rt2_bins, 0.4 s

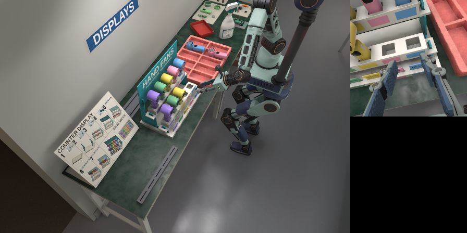R 305 400 131, 73 -1 -68, -1 -100 0, 48. Base. Camera -24 1387 1266, 27 -52 -81, -89 -45 0

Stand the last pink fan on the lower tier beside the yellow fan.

0 140 61 126 127 186 128 166 128 128 128
